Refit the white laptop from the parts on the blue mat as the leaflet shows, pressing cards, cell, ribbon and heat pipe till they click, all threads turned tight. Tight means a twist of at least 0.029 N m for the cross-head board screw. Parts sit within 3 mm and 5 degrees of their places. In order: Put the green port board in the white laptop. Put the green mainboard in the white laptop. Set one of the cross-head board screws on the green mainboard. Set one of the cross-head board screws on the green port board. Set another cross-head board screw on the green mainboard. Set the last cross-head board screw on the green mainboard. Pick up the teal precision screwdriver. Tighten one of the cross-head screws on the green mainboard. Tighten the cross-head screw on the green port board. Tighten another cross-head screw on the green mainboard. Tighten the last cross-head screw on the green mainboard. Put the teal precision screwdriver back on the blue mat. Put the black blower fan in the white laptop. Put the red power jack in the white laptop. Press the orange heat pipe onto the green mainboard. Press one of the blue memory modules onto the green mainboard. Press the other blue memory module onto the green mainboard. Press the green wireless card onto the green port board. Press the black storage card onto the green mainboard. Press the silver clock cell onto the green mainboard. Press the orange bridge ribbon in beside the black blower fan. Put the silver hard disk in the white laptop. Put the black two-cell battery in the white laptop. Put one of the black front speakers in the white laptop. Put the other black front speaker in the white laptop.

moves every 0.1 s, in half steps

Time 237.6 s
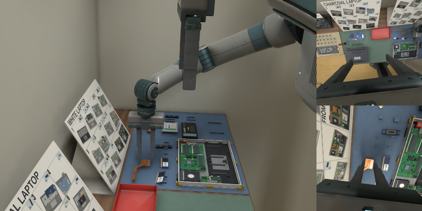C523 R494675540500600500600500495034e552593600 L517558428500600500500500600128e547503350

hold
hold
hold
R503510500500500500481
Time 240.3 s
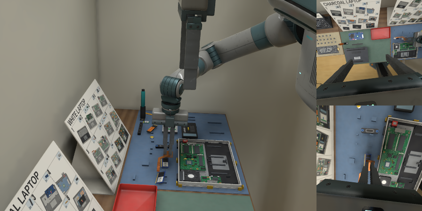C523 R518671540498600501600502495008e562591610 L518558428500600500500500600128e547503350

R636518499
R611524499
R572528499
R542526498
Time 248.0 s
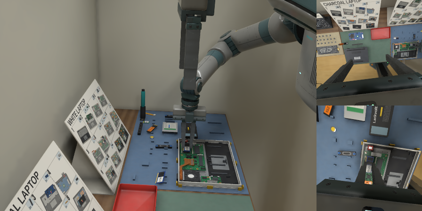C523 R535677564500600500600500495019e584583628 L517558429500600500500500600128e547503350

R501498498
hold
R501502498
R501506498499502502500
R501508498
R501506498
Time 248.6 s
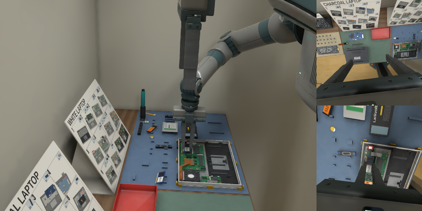C523 R535678564500600500600500495019e585583628 L517558429500600500500500600128e547503350

R500508500
R502510501
R502512501
R502516501
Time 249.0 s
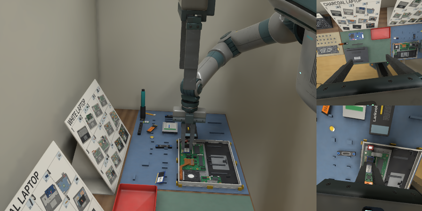C523 R535679564500600500600500494019e585583628 L518558428500600500500500600128e547503350

R502518501
hold
R502518501
hold
hold
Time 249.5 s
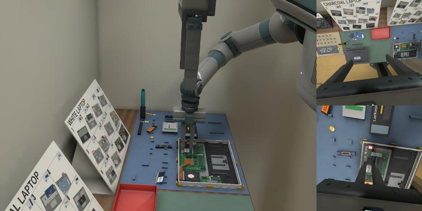C523 R535679564500600500600500494019e584584628 L518558428500600500500500600128e547503350

R502508501
R502500501500500500510
R502498501500500500505
R504494501
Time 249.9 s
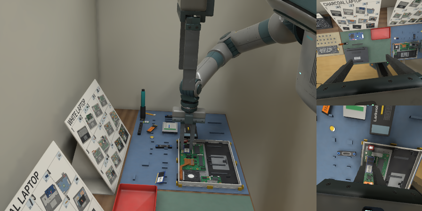C523 R535679564500600500600500494025e584584628 L517558428500600500500500600128e547503350

R504480501
R501462493
R480452461501502493500
R456450424500504484500e413520448
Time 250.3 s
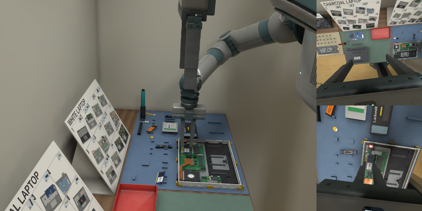C523 R534674561501600500600499494024e584582628 L518558429500600500500500600128e547503350

R433458389499506479500e376538415
R421466372500508474510
R417478361500508472500
R418486360500508472500
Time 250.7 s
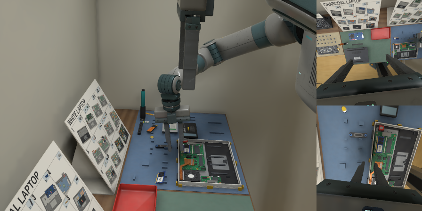C523 R521669542516599499598484490034e563589613 L517558428500600500500500600128e547503350

R421496362500508472500
R425506370500508474500
R435512386500506477500
R447516409501504483500
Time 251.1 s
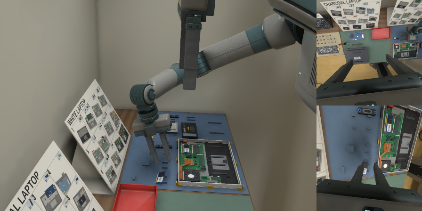C523 R509670521531595498594469486034e545594589 L517558428500600500500500600128e547503350

R466520440500502490500
R482522468
R493516487500502500500
hold
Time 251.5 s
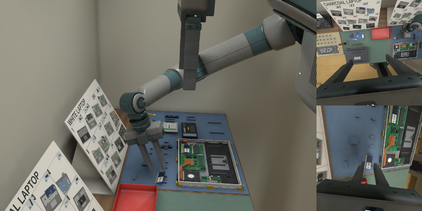C523 R506674515534594498593466485034e540597579 L517558428500600500500500600128e547503350

hold
hold
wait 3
R503498503
hold
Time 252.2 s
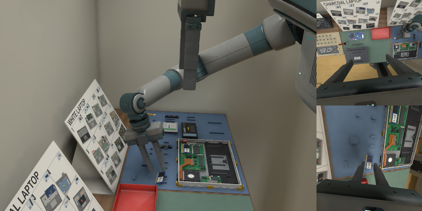C523 R506674515534594498593466484034e540597579 L517558428500600500500500600128e547503350

hold
hold
R506512502500500500491
R510526500
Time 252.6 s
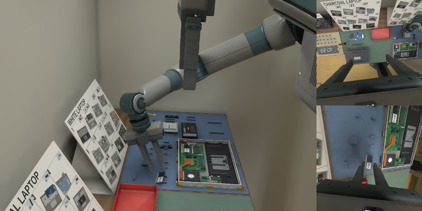C523 R506674515534594498593466484032e540597579 L517558428500600500500500600128e547503350

R514536501498498499500
R514536498
R513528500
R508520499
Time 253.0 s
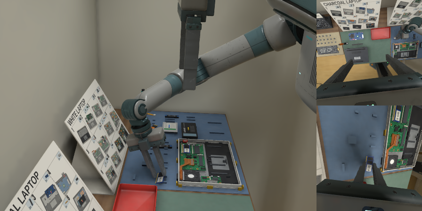C523 R508680515534594498593466485025e542600578 L517558428500600500500500600128e547503350

hold
R504506501
hold
R504502501500500500490
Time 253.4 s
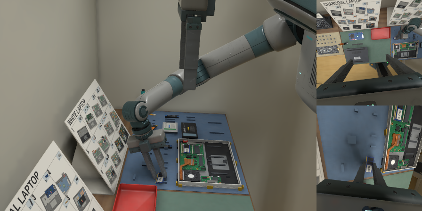C523 R508681515534594498593466485025e542600578 L518558428500600500500500600128e547503350

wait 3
R504500501500500500495
hold
hold
R504480501
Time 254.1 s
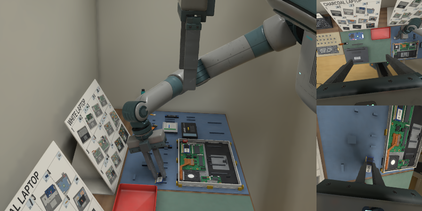C523 R508681515534594498593466485019e542600578 L517558428500600500500500600128e547503350

R508458506
R526434531499498507500
R551426564500496513500e538462600
R581438601499494520500e571458639
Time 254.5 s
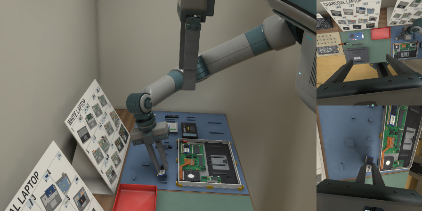C523 R510675518532595498594468486019e544597586 L517558428500600500500500600128e547503350

R600458624500494523500
R613482637500492526500
R616498640500492526500
R613510637501492527500
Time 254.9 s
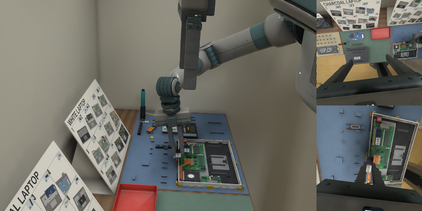C523 R525669537519598499598481489019e562590611 L518558428500600500500500600128e547503350

R609518629500492526500
R596524613501492524500
R580526592501494518500
R555528562501496511500
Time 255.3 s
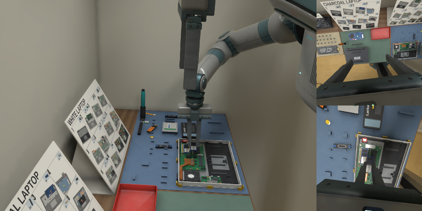C523 R543673559503600499600497494019e584582628 L518558429500600500500500600128e547503350

R531528535501498506500
R513522516
hold
R503504500502500501500
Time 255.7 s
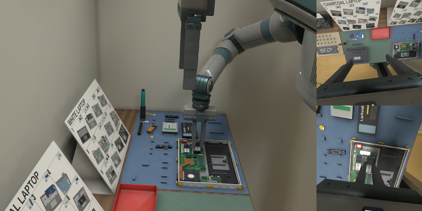C523 R546677564501600500600499495019e590580631 L517558429500600500500500600128e547503350

hold
R504498498
hold
R501500498
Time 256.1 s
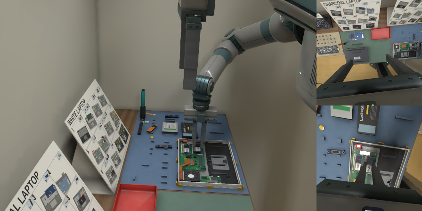C523 R546677564500600500600500495019e590581631 L518558429500600500500500600128e547503350

R501504498
R501506498499500502500
R503508497
R503508500
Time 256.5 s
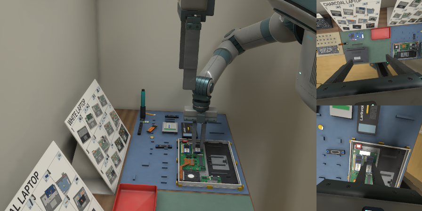C523 R546678564500600500600500495019e590581631 L517558429500600500500500600128e547503350

R503510500
R502512501
R503514500
R503516500
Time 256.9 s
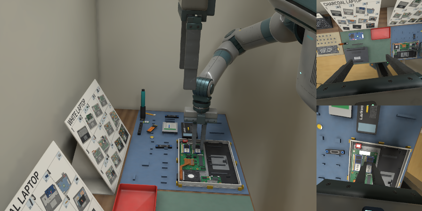C523 R546679563500600500600500495019e590581631 L518558428500600500500500600128e547503350

R503518500
hold
R502516501
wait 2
R502506501
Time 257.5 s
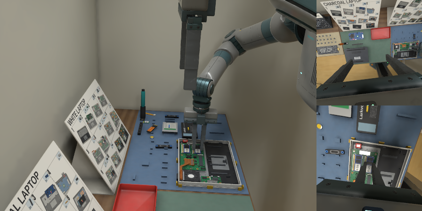C523 R546679563500600500600500495019e590582630 L518558428500600500500500600128e547503350

R502500501500500500510
R502498501500500500505
hold
hold
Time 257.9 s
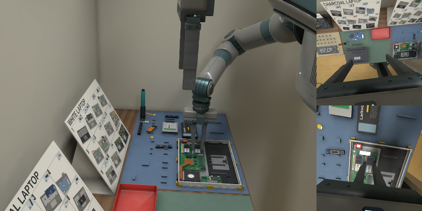C523 R546679564500600500600500495024e590582631 L517558429500600500500500600128e547503350

R503494500
R503480500
R498462506
R474454536
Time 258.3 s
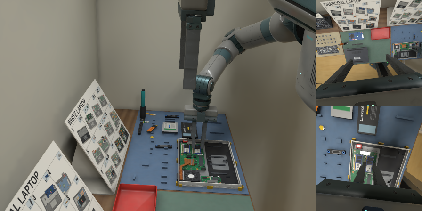C523 R546676564500600500600500495024e590581631 L517558429500600500500500600128e547503350

R445456571
R419466604
R405474624500500500510
R399480632
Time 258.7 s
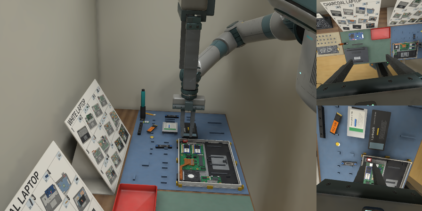C523 R533671580500600500600500495035e591573634 L517558429500600500500500600128e547503350

R398486633
R397490635
R397496635e466494491
R397502635
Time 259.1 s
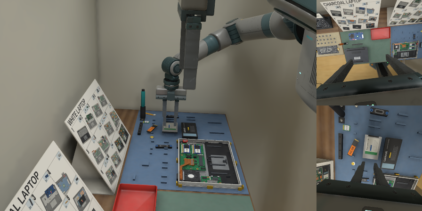C523 R516670602500600499600499495034e589570634 L517558429500600500500500600128e547503350

R398508633
R400512630
R405514624
R418514608
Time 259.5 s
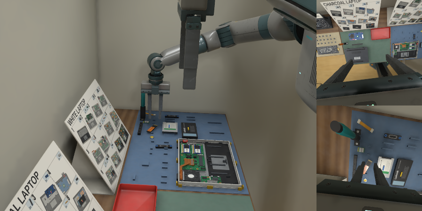C523 R500672623500600498600500495034e581573630 L517558429500600500500500600128e547503350

R433514590
R457516560
R474516536
R489514514
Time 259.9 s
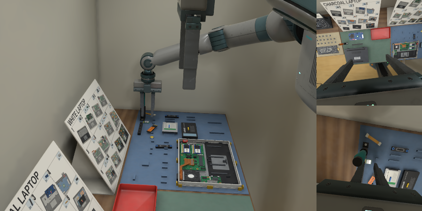C523 R492675633500600499600500495034e572576625 L517558429500600500500500600128e547503350

hold
hold
hold
hold
hold
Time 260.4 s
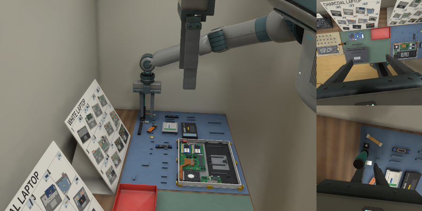C523 R492676633500600500600500495034e571577624 L517558429500600500500500600128e547503350

hold
R503496497
hold
hold
R503496497
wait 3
R503510497500500500490
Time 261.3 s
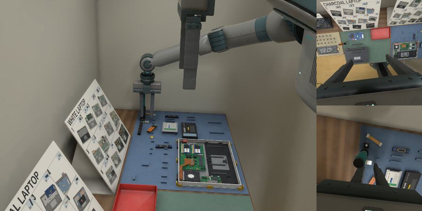C523 R492676633500600500600500495032e572577624 L517558429500600500500500600128e547503350

R503524497
R503534497
R501534498503498500500
R501526498
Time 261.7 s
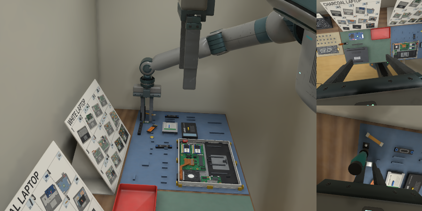C523 R492681633500600500600500495024e570580622 L517558429500600500500500600128e547503350

R501518498
R503508500500500500500
hold
hold
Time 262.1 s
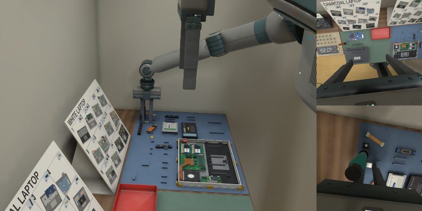C523 R492683633500600500600500496024e569581621 L517558429500600500500500600128e547503350

R503498497
hold
R503498497500500500490
hold
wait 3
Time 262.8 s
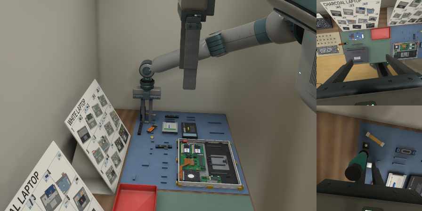C523 R492683633500600500600500496019e569581621 L517558429500600500500500600128e547503350

hold
R503476497
R506456492
R522434464
R543430424e547454543
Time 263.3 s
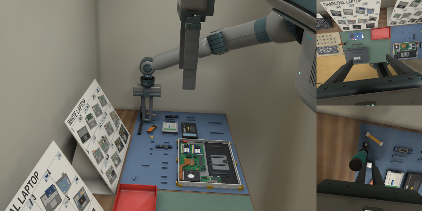C523 R493678632500600500600500496019e572578624 L517558429500600500500500600128e547503350

R564442382
R580460356
R588476342
R590484337
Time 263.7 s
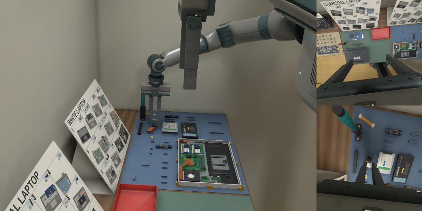C523 R502671615499600501600501496019e581573631 L518558429500600500500500600128e547503350

R592490335
R592490335
R593494333
R591496332
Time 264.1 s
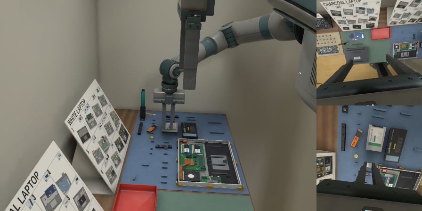C523 R517669586500600501600500496019e584574631 L517558429500600500500500600128e547503350

R591500332e473542473
R590500334e462548464
R589504335
R590506337
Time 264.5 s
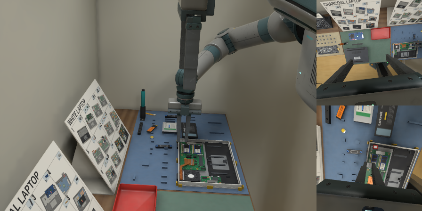C523 R532670560500600500600500496019e580581627 L517558429500600500500500600128e547503350

R590510337
R589510338
R588512340
R586512346
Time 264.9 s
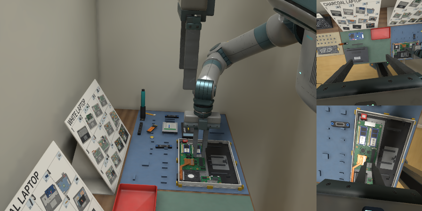C523 R544671537500600500600500496019e572596614 L517558429500600500500500600128e547503350

R576512364
R563516386
R543520424
R525526459
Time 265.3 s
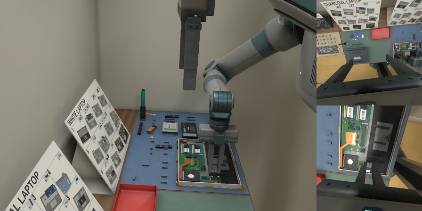C523 R557674514500600500600500496019e567609598 L517558428500600500500500600128e547503350

R511520483
hold
hold
hold
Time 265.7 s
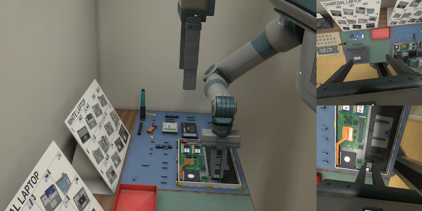C523 R558677512500600500600500496019e567611596 L517558428500600500500500600128e547503350

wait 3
R502500501
hold
hold
R500504503502502501500
R499506504
R500508503
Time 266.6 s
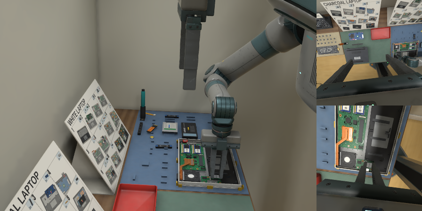C523 R558678513500600501600500495019e567612596 L517558428500600500500500600128e547503350

R499508502500502500510
R500506500499502502504
hold
hold
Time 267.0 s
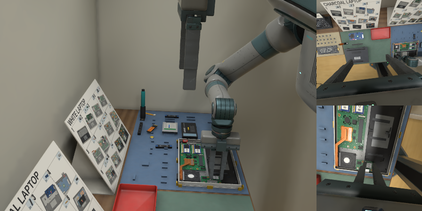C523 R558679513500600500600500494023e568612597 L517558428500600500500500600128e547503350

R502500501500500500500
R502494501
R502490501
hold
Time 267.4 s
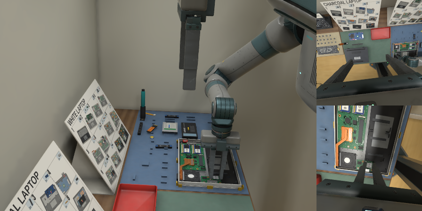C523 R557678513500600500600500494023e568612597 L517558428500600500500500600128e547503350

R502492501
hold
hold
hold
R503498500500500500477
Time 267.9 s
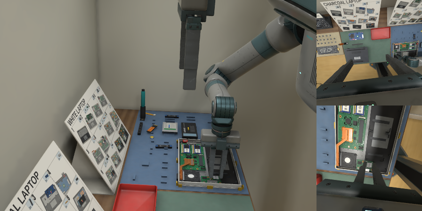C523 R557677513500600500600500494023e568611597 L517558428500600500500500600128e547503350

hold
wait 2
R501500498
R501504498
R500506500
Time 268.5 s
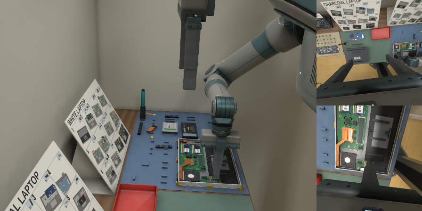C523 R557678513500600500600500494000e568612597 L517558428500600500500500600128e547503350

R502510501
R502510501
R502512501
R502514501
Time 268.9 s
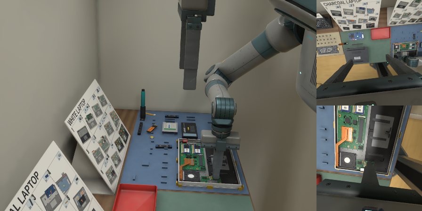C523 R557678513500600500600500494000e568612597 L518558428500600500500500600128e547503350

R502514501
R502514501
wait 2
R502496501
R498478509
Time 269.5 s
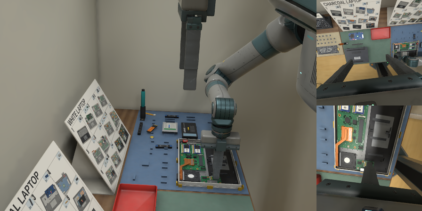C523 R557679513500600500600500494000e568612597 L518558428500600500500500600128e547503350

R481462539500504500500
R460452575500508500500
R438458612500512500500
R428470634500514500534
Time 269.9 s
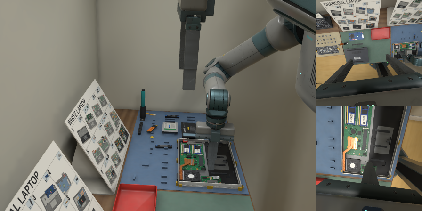C523 R552673522500600500600500491000e569605605 L517558428500600500500500600128e547503350

R419478645500514500500
R418484650500516500500
R415486650499516502500
R414490652500516503500
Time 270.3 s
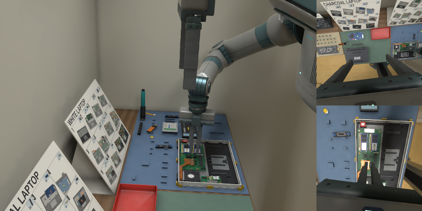C523 R539670545501600500598499483028e576590620 L517558429500600500500500600128e547503350

R414494652500516503500e536428554
R417496651502516501500
R415500650502516501500
R415502650500516500500
